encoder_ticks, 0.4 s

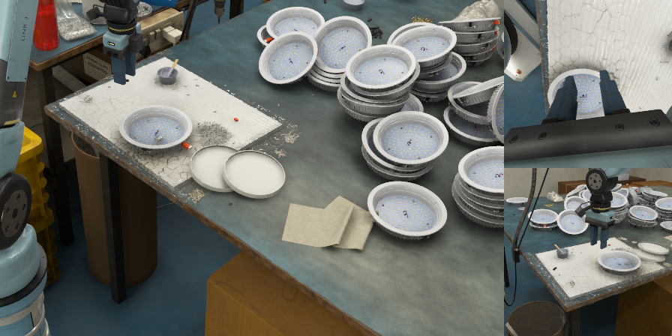R joints -71 25 -2 112 1 44 96, 364 546 127, 0 0 -100, 45 89 0, 34. Camera 507 -915 1060, 10 76 -64, 100 -7 7
1239,2330,2027,3319,2057,2545,3138,34

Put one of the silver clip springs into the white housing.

1121,2410,2004,3285,2089,2497,3367,34
